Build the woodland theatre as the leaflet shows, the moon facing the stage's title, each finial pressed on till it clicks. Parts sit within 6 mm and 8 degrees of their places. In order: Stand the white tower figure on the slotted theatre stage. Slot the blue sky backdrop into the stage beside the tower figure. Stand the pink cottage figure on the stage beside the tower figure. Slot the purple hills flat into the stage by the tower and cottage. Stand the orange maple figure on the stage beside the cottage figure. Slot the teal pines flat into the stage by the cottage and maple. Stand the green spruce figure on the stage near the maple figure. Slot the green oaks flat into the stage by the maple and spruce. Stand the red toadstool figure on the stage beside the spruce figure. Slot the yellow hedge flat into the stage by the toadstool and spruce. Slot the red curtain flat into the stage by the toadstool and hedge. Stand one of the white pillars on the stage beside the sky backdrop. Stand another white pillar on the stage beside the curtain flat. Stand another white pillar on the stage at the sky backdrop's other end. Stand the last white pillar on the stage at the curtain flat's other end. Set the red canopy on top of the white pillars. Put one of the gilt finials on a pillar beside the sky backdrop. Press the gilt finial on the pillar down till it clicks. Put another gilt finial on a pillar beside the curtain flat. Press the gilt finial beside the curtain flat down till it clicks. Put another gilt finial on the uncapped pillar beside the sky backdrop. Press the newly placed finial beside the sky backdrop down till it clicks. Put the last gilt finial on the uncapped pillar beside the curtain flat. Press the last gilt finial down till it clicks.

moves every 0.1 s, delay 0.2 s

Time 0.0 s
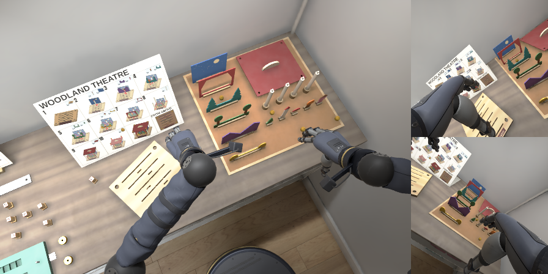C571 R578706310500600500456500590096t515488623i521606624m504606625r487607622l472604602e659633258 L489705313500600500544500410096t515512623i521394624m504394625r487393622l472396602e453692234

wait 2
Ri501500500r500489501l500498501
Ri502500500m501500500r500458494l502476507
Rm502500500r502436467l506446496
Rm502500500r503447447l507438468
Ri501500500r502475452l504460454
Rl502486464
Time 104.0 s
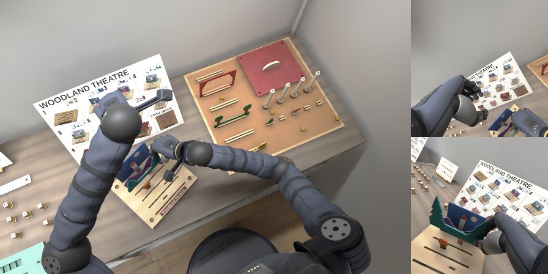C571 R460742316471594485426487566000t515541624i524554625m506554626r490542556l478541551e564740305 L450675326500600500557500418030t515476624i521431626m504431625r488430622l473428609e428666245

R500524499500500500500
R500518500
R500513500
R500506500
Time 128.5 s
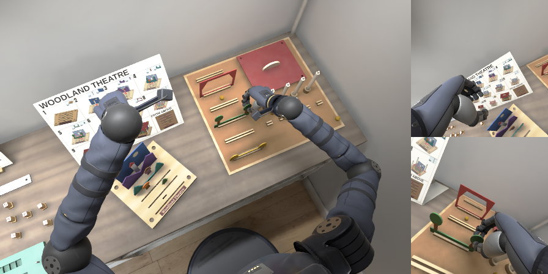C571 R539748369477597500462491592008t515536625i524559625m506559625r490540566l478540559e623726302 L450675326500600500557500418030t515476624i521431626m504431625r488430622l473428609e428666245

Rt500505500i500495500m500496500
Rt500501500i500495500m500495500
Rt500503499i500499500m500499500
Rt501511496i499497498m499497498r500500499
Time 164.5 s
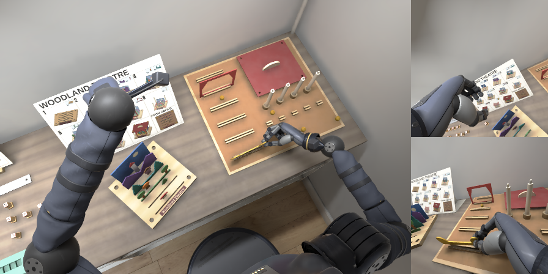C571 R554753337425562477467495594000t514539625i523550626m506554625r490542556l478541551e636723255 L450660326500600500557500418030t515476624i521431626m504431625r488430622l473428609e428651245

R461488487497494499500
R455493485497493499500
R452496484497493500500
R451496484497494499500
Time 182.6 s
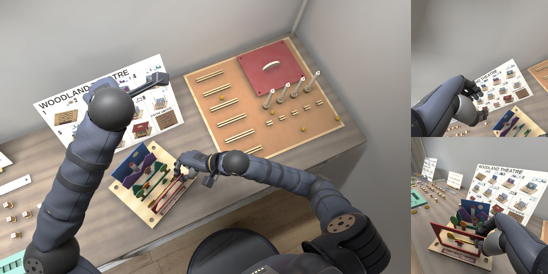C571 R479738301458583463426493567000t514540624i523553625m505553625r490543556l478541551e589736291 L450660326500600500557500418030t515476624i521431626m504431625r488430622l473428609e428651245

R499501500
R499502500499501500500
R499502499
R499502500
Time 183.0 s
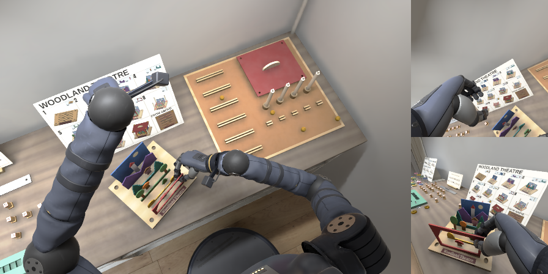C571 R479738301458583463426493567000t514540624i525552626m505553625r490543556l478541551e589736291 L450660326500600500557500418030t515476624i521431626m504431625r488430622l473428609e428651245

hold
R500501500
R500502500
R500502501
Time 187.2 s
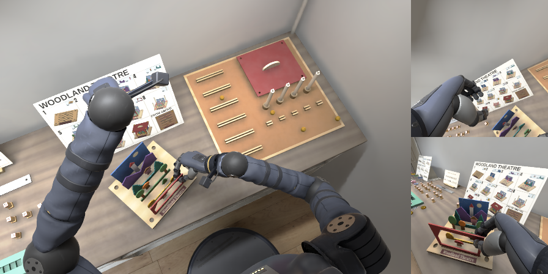C571 R479739301457582463430495571000t515540624i524552625m506553625r490543556l478541551e589737289 L450660326500600500557500418030t515476624i521431626m504431625r488430622l473428609e428651245

R501501501
R502501501
R502501501501500500500
R501501500501500499500
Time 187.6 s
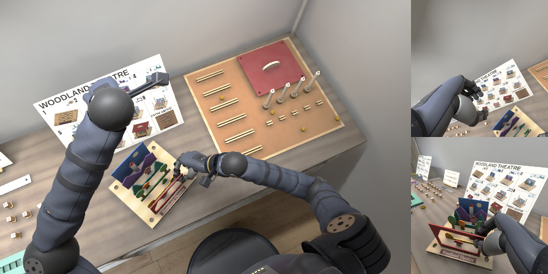C571 R479740301457583463429495571000t515540624i524552625m506553625r490543556l478541551e589737289 L450660326500600500557500418030t515476624i521431626m504431625r488430622l473428609e428651245

R499501498502500498500
R498501498502500498500
R498500498502500499500
R498500497502500499500
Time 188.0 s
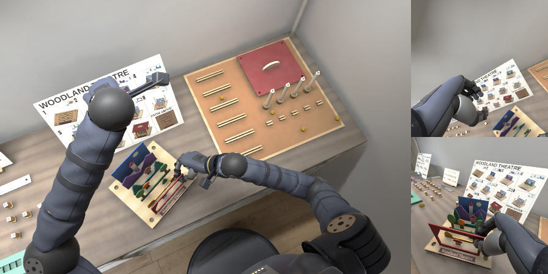C571 R479740301459584465429495570000t515540624i524552625m506553625r490543556l478541551e588737289 L450660326500600500557500418030t515476624i521431626m504431625r488430622l473428609e428651245

hold
hold
hold
hold
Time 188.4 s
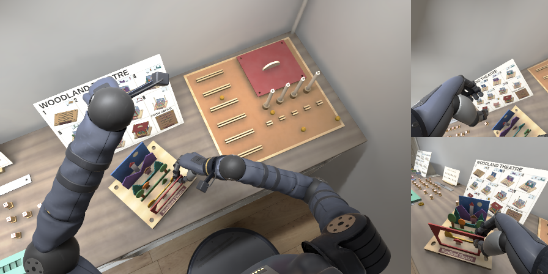C571 R478741300460585467429494570000t515540624i524552625m506553625r490543556l478541551e587737289 L450660326500600500557500418030t515476624i521431626m504431625r488430622l473428609e428651245

hold
R500502500
R500504500
R500504500
R500503500t502514495i498493497m500494497
Rt501505498i499498499m500498499
Rt500499500i500501500m500501500
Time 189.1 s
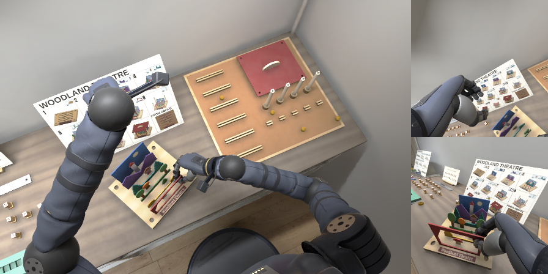C571 R478742300460585467429494570000t515540624i524552625m506553625r490543556l478541551e588737289 L450660326500600500557500418030t515476624i521431626m504431625r488430622l473428609e428651245

Rt500498500i500502500m500502500
Rt500497500i500503500m500503500
Rt500496500i500504500m500504500
Rt500495500i500506500m500504500r500500503l500499501
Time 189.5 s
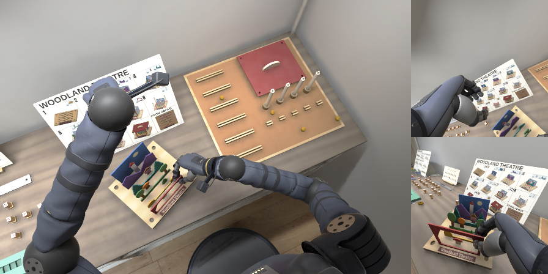C571 R478742300460585467429494570001t515538624i524554626m506555625r490543556l478541551e588737289 L450660326500600500557500418030t515476624i521431626m504431625r488430622l473428609e428651245

Rt500497500m500503500r500499504l500498505
Rr500498507l500499504
Ri499501500l500499503
Rr500500503l500500502
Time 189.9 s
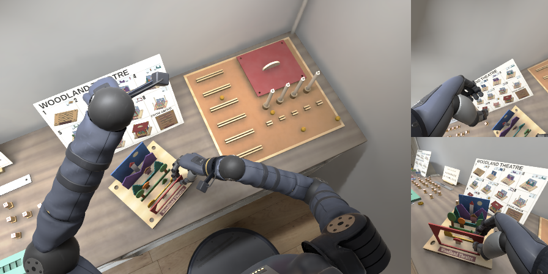C571 R478742300460585467429494570010t514534624i524559625m506559625r490542558l478540553e588737289 L450660326500600500557500418030t515476624i521431626m504431625r488430622l473428609e428651245

R501500499r500500502
R502500498r500500502l501500502
hold
Rr500500502l500500502
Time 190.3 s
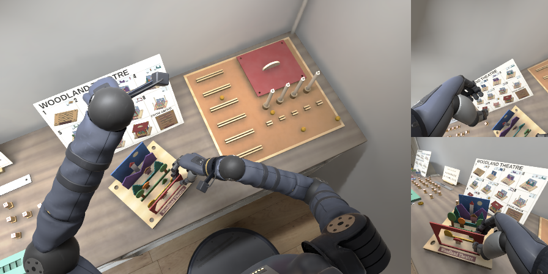C571 R478742300460585467429494570011t515534624i523561626m506560625r490541563l478540556e588737289 L450660326500600500557500418030t515476624i521431626m504431625r488430622l473428609e428651245

Rr500499501l500500502
hold
hold
hold
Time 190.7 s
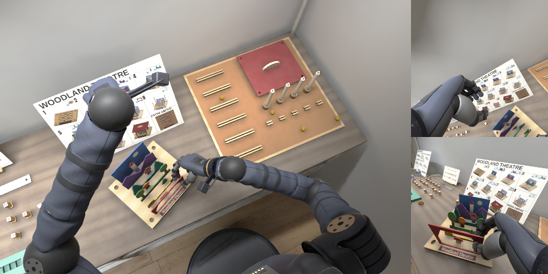C571 R479742300460585467429494570011t515534624i523561626m506560625r490541566l478540559e588737288 L450660326500600500557500418030t515476624i521431626m504431625r488430622l473428609e428651245

R500499500
R502495502
R504489505
R507482508
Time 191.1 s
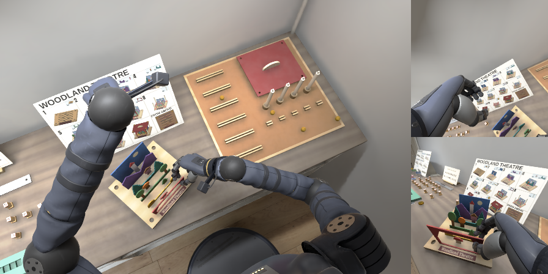C571 R479742300460585467429494570011t515534624i523561626m506560625r490540566l478540559e588737288 L450660326500600500557500418030t515476624i521431626m504431625r488430622l473428609e428651245

R508477510t500495500i500504500m500505500
R509472510501500499500t500494500i500505500m500506500
R512471511501499498500
R522481521503498497500
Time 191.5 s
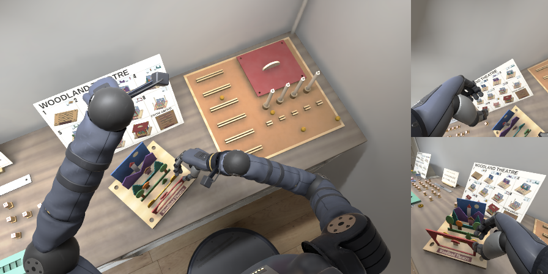C571 R481735303460585467429494570013t515533624i523561626m506561625r490540566l478540559e589735292 L450660326500600500557500418030t515476624i521431626m504431625r488430622l473428609e428651245

R532494531504497496500
R537499535505496495500
R538500535506496495500
R537500535506497495500
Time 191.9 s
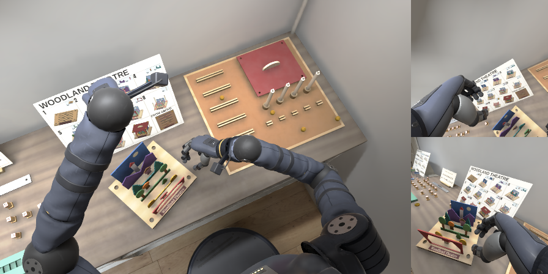C571 R493727314466589470427494568022t515528624i523565626m506566625r490540566l478540559e598726301 L450660326500600500557500418030t515476624i521431626m504431625r488430622l473428609e428651245

R536500535505497494500
R537500535505497494500
R537500535506497495500e525482501
R537501535506497495500
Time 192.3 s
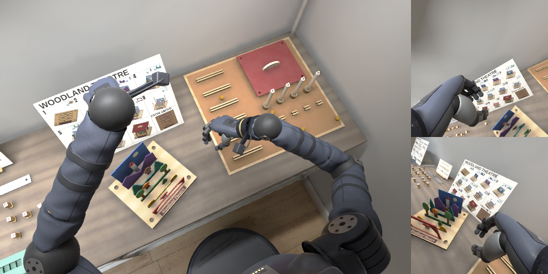C571 R510727330475594476423495563022t515528624i523565626m506566625r490540566l478540559e612717304 L450660326500600500557500418030t515476624i521431626m504431625r488430622l473428609e428651245

R537501535506497495500
R537500535505496494500
R537500535505496494500
R537500535506497495500
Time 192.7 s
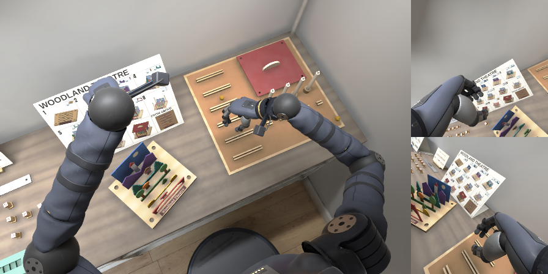C571 R524728344482597483420495560022t515528624i523565626m506566625r490540566l478540559e619711304 L450660326500600500557500418030t515476624i521431626m504431625r488430622l473428609e428650245

R537500535506497495500
R537500534506497494500
R536500534506497494500
R534500532505497495500
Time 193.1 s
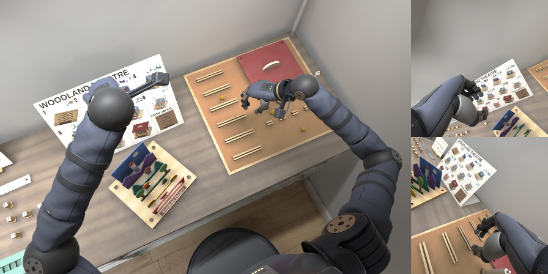C571 R541728360490599490416497555022t515528624i523565626m506566625r490540566l478540559e626703305 L450660326500600500557500418030t515476624i521431626m504431625r488430622l473428609e428650245

R530500528505497496500
R522500521504498497500
R513500512502499498500
R506500505
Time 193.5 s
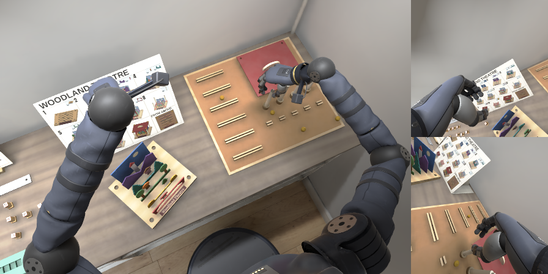C571 R557728376498600499413499550022t515528624i523565626m506566625r490540566l478540559e628698306 L450660326500600500557500418030t515476624i521431626m504431625r488430622l473428609e428650245

hold
hold
hold
hold
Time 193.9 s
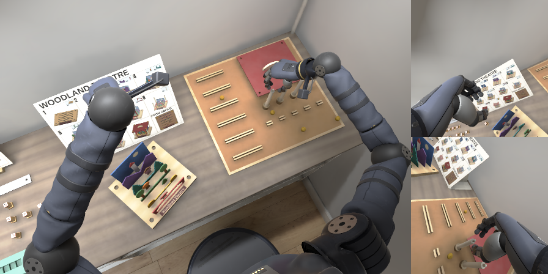C571 R560728378499600500413500550022t515528624i523565626m506566625r490540566l478540559e628698307 L450660326500600500557500418030t515476624i521431626m504431625r488430622l473428609e428650245

R500504500
R499508500
R499514500
R500519500501500499500
R500522500
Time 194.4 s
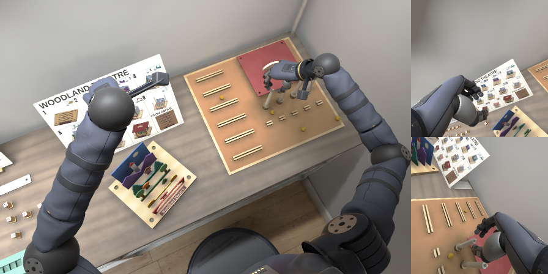C571 R560730378500600500413500550022t515528624i523565626m506566625r490540566l478540559e628699306 L450660326500600500557500418030t515476624i521431626m504431625r488430622l473428609e428650245

R500521500500500500500
R500517499
R500511499
R500505500
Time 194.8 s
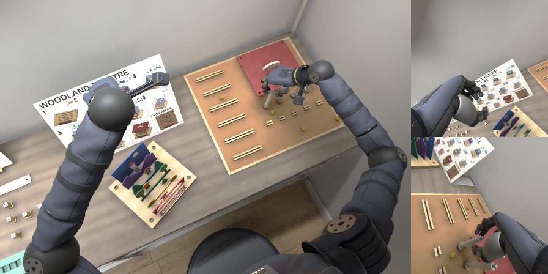C571 R560738378500600500413500550022t515528624i523565626m506566625r490540566l478540559e627702305 L450660326500600500557500418030t515476624i521431626m504431625r488430622l473428609e428650245

hold
hold
Rt500504500i500495500m500496500
Rt500505500m500495500
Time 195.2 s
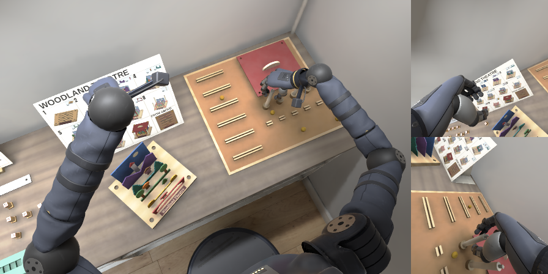C571 R560742378500600500413500550022t515528624i523565626m506566625r490540566l478540559e627703304 L450660326500600500557500418030t515476624i521431626m504431625r488430622l473428609e428650245

Ri500494500m500495500
Rt500504501i500494500m500495500
Ri500494500m500495500
Rt500504500i500494500m500495500
